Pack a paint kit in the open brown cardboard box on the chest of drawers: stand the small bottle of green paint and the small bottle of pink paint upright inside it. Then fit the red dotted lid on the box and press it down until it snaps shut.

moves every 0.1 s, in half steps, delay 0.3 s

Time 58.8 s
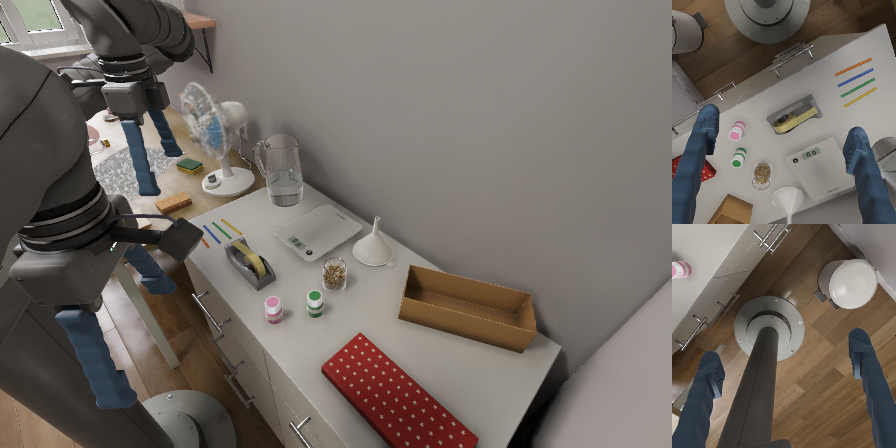C540 R445590302500600500507500400124e437551223 L421585385500600500493500600124e408542464

hold
L501500498
L507500495498496499500
L520502487496490500500
L533504478494480499500e511504492
L549506468489472499500e516504486
L567508459486462497500e519506483
L584510452484454497500e526512479
L598514445481444498500e531514473
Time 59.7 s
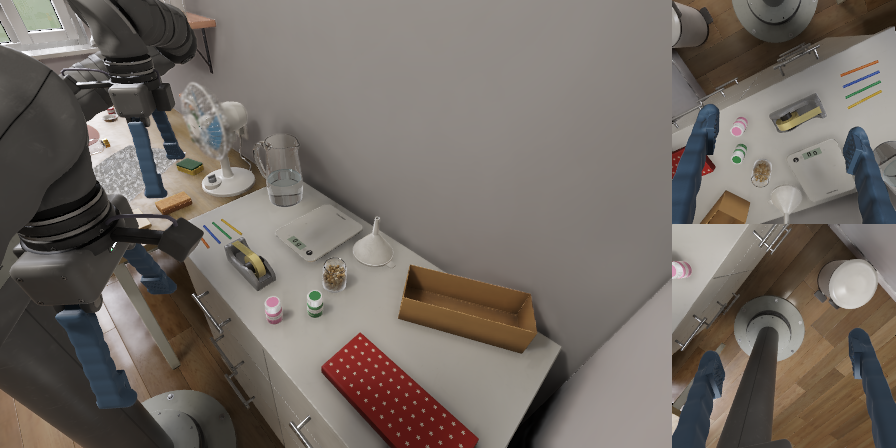C540 R446590302500600500507500400124e437551223 L423585383500600498488502599124e409543463

L614518440479436498500e535518468
L627524435476428499500e537520465
L641532435474422498500e539524461
L651540436474416498500e540526459
L660548440471410499500e542530456
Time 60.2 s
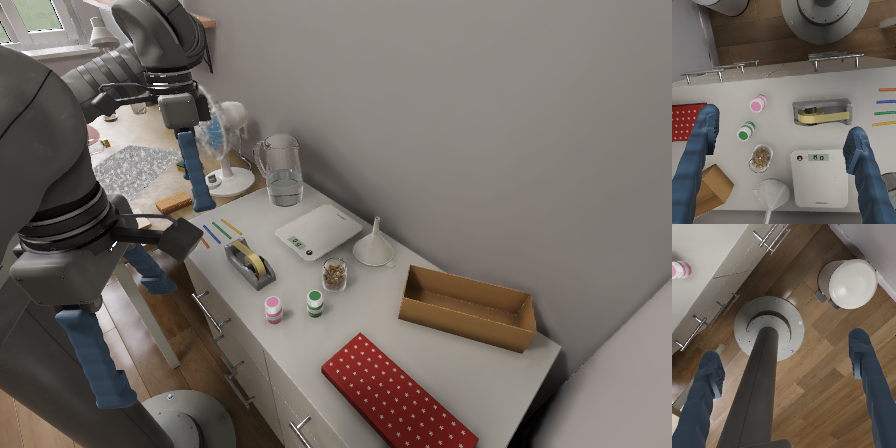C540 R445590302500600500507500400124e437551224 L443588372504599486451514586124e414545458

L668554446469406500500e541534453
L674560453469402500500e540536450
L675566461467402499500e539538448
L674570467467402499500e537540447
L671574477466404497500e535540446
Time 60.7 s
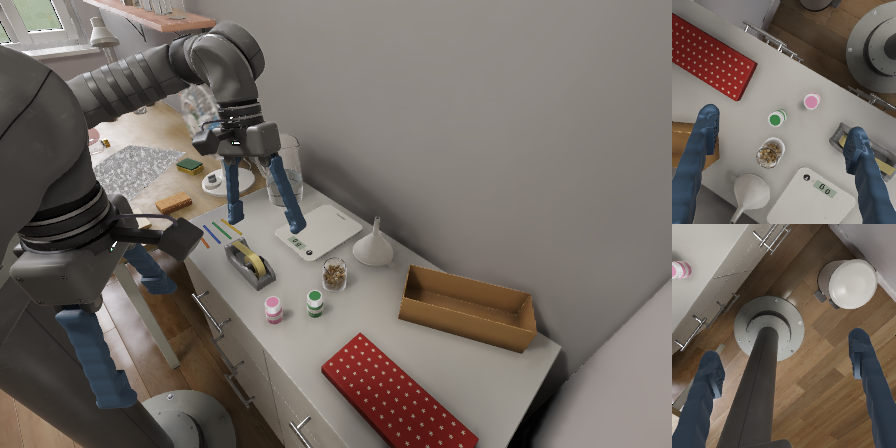C540 R446590302500600500507500400124e437551224 L471595360514596475414524544124e423550448

L665574485466406497500e531540446
L656572494465410494500e528540447
L645568499465416494500e525540448
L635562506466422492500e522540451
L623556509467428491500e519538451
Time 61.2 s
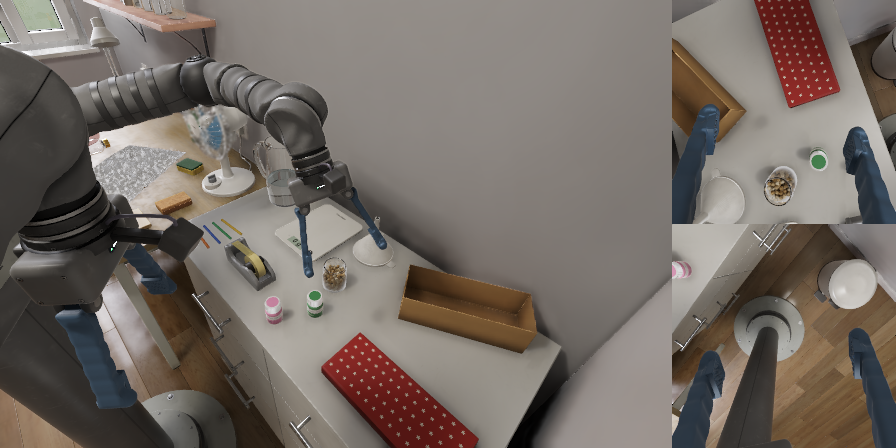C540 R446590302500600500507500400124e437551224 L510611353534589470409524467124e431558436

L610550511468436489500e515534456
L596544513469444490500e513532460
L582534513472450489500e511528463
L570528512476458490500e509524467
L557522510480466490500e507520472
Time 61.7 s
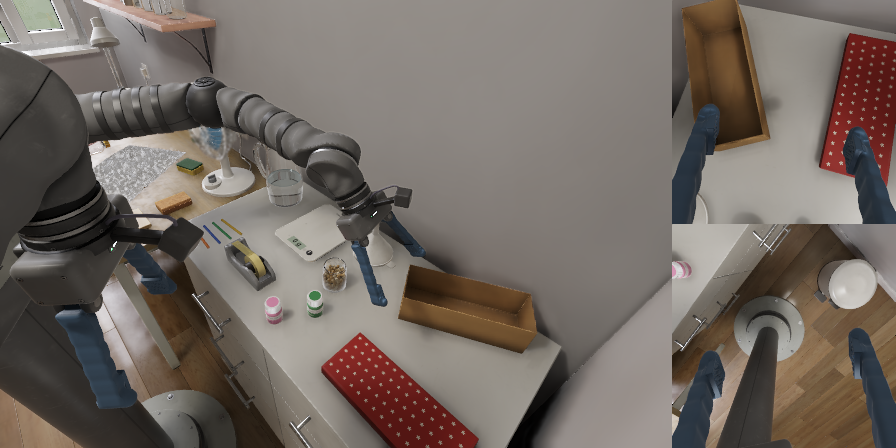C540 R446590302500600500507500400124e437551224 L536624355553580473440513421124e436565425

L545516508482474491500e504516478
L533512505486480493500
L522508504491486496500
hold
hold
